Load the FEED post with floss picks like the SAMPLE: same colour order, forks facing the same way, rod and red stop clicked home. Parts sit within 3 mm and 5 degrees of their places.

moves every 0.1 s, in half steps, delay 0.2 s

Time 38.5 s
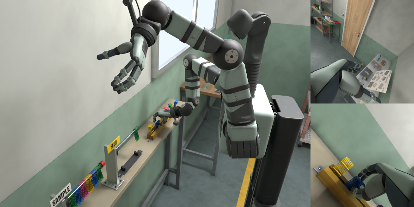C529 R508713586464591518418459540031t513518605i520561606m505561605r491534556e552620593 L474556397414543471454464581081t513510603i518411604m503411605r489410602e555562443

Rt500505500i500494500m500495500
Rt500505500i500494500m500495500
Rt500504500i500494500m500495500
Rt500500499i500499500m500495500
Rt500503499i500497499m500499500
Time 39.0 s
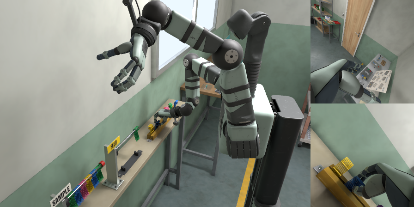C529 R508713586464591518418459540018t513524605i520554606m505555605r491534555e552620593 L474556397414543471454464581081t513510603i518411604m503411605r489410602e555562443

Rt501508498i499495498m500498499
Rt501513497i499493498m500497498r500500497
Rt501514496m499496498
Ri499493498
Rt501512497m500495498r500500498
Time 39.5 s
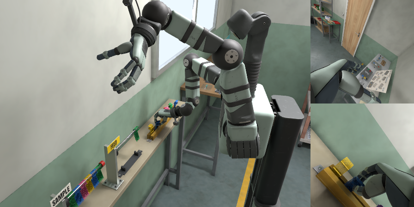C529 R508713586464591518418459540015t512525604i520552606m506553605r491534554e552620593 L474556397414543471454464581081t513510603i518411604m503411605r489410602e555562443

Rm500495498r500500498
Rr500500498
R501496498
R504476497t502511497r500501498
R502452496
R501434494
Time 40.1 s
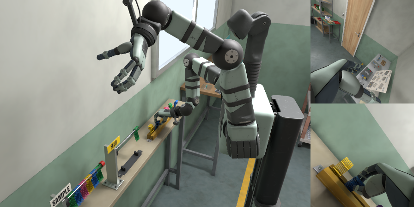C529 R508711586464591518418460540014t512526605i520552606m505553605r492534550e553618594 L474556397414543471454464581081t513510603i518411604m503411605r489410602e555562443

R501426487r500501498
R496434475499498497500e515396456
R490446469497498494500e484394418
R487452470497502494500e473406405
R478462461497502489500e460430395
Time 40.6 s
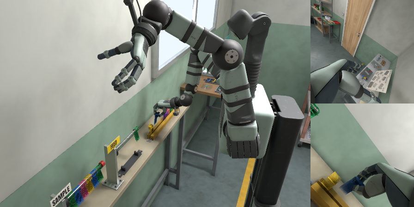C529 R506694581465592516416462539014t513526605i520552606m505553605r491536547e557593584 L474556397414543471454464581081t513510603i518411604m503411605r489410602e555562443

R471478450494502485500e451452386
R466486442494502483500e455470391
R459490429491502479500e467478399
R451492418488502477500
R447498414488504475500
